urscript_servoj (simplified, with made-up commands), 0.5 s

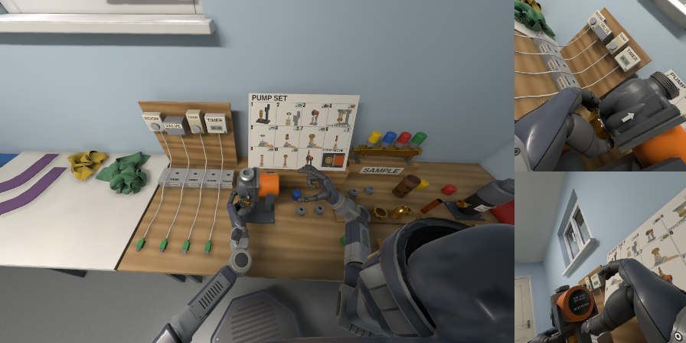R joints 90 12 -54 70 126 -91 -52, 422 -264 201, 27 96 0, 68 -19 71, 89, tips 15 -5 124, 24 99 125, 6 98 126, -10 40 66, -21 39 59. L joints 75 3 -129 82 82 44 15, 473 -78 137, 67 -74 0, -74 -67 1, 50, tips 14 -14 124, 24 -79 125, 5 -78 125, -10 -41 57, -21 -40 52. Torso joints 685. Base. Head -14 49. Camera 109 -20 693, 64 -16 -75, -25 -97 0
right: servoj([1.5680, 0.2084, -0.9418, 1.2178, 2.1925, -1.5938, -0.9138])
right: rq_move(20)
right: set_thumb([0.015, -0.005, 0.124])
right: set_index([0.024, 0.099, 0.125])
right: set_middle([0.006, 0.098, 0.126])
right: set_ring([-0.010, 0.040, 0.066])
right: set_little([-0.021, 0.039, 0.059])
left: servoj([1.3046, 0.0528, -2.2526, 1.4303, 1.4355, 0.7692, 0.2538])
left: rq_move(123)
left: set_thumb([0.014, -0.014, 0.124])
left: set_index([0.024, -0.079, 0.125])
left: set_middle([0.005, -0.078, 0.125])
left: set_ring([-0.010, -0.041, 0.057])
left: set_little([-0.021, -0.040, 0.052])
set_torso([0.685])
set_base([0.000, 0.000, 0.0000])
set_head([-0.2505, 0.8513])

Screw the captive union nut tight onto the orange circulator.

right: servoj([1.5713, 0.2048, -0.9418, 1.2204, 2.1892, -1.5956, -0.9136])
right: set_index([0.024, 0.098, 0.125])
left: servoj([1.2846, -0.2832, -2.1078, 1.2133, 1.2061, 1.0802, 0.2367])
left: rq_move(162)
left: set_thumb([0.017, -0.038, 0.120])
left: set_index([0.023, -0.067, 0.123])
left: set_middle([0.006, -0.066, 0.122])
left: set_ring([-0.010, -0.043, 0.056])
left: set_little([-0.021, -0.041, 0.051])
set_base([0.000, 0.000, 0.0003])
